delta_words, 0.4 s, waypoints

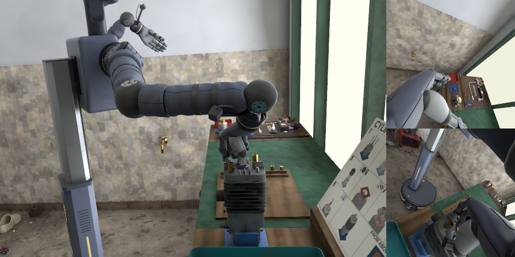R 80 328 818, 0 100 0, -41 0 91, 9, tips 18 30 107, 18 65 108, 6 43 74, -10 40 66, -21 39 60. L -157 21 1868, 82 54 -17, 1 -32 -95, 96, tips 15 12 123, 21 -106 124, 4 -106 125, -13 -107 122, -28 -104 102. Base. Camera 576, -2 26 97, 100 7 0

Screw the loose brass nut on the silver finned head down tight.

R left 2 away 1 tipaway 1 ccw 19 open 1t500499499i500500500m500500500r500500500l500500500 L left 1 B500500500
